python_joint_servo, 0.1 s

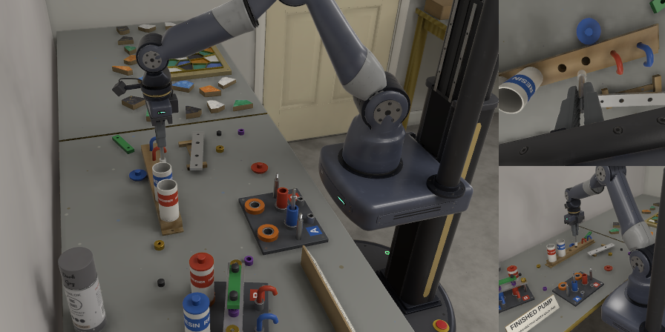R joints 13 43 70 0 66 -13, 572 -121 122, 0 0 -100, 0 -100 0, 8. Torso joints 420. Base. Camera 702 975 808, -25 -78 -57, -96 30 2
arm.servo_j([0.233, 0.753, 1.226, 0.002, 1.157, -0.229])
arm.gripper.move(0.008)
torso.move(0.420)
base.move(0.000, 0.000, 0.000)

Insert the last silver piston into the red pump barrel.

arm.servo_j([0.189, 0.638, 1.384, 0.002, 1.117, -0.185])
arm.gripper.move(0.000)
